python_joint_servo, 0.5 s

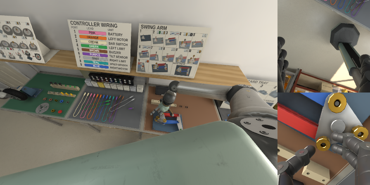R joints 46 56 -79 108 -70 -30 27, 379 -281 889, -1 0 -100, -29 96 0, 28, tips 0 -24 144, 23 22 146, 0 21 146, -23 102 130. L joints 9 139 5 117 -77 50 -148, 361 428 1402, 0 0 -100, 0 -100 0, 126, tips 0 76 145, 23 -74 147, 0 -74 147, -23 -74 147. Torso joints 923. Base. Head -13 56. Camera 123 -16 1637, 54 -13 -83, -22 -97 0
right.servo_j([0.798, 0.980, -1.384, 1.883, -1.225, -0.525, 0.474])
right.gripper.move(0.028)
right.move_thumb(0.000, -0.024, 0.144)
right.move_index(0.023, 0.022, 0.146)
right.move_middle(0.000, 0.021, 0.146)
right.move_ring(-0.023, 0.102, 0.130)
left.servo_j([0.162, 2.422, 0.095, 2.048, -1.347, 0.865, -2.591])
left.gripper.move(0.126)
left.move_thumb(0.000, 0.076, 0.145)
left.move_index(0.023, -0.074, 0.147)
left.move_middle(0.000, -0.074, 0.147)
left.move_ring(-0.023, -0.074, 0.147)
torso.move(0.923)
base.move(0.000, 0.000, 0.000)
head.move(-0.227, 0.976)

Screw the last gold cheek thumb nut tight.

right.servo_j([0.817, 0.975, -1.416, 1.882, -1.210, -0.521, 0.109])
right.move_ring(-0.023, 0.103, 0.129)
head.move(-0.225, 0.976)
